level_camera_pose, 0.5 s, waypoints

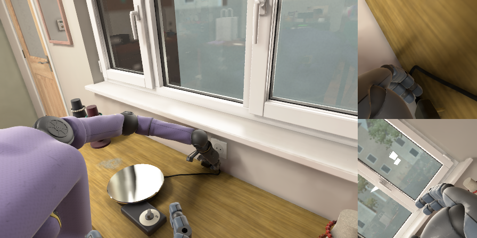R -72 243 200, -29 -9 95, 96 4 29, 83, tips 17 -11 104, 26 92 107, 7 92 107. L 75 652 875, -24 71 66, -85 -48 21, 55, tips 17 -5 106, 26 -75 107, 7 -75 107. Camera 697, -4 43 90, 100 8 0
R482561300471491595596504529083t500500500i500500500m500500500 L519663469476571566415452521055t500500500i500500500m500500500

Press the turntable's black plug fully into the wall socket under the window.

L519665471476571566414453520041t500495500i500509500m500509500
